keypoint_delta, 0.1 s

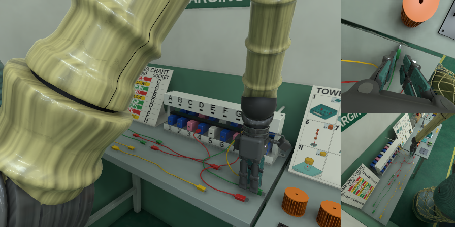R 232 400 548, 5 100 -3, -58 0 -82, 20. Base. Camera 435, 1 34 94, 100 -2 0

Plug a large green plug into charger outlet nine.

R500509504506499496507499496 B500500500
